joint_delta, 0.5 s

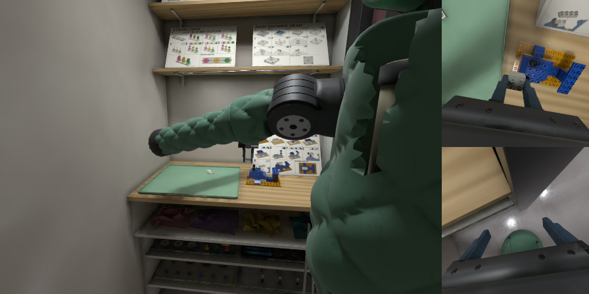R joints 60 39 -99 144 -146 98 -76, 424 -61 24, 34 0 -94, 0 -100 0, 110. L joints 40 69 -42 113 75 -96 45, 664 479 129, 0 0 -100, 16 -99 0, 30. Torso joints 758. Base. Camera -504 241 472, 92 31 -22, 32 -95 0

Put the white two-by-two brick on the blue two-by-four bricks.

R500499500500500502501500 L526440487498475465539490 B500500500
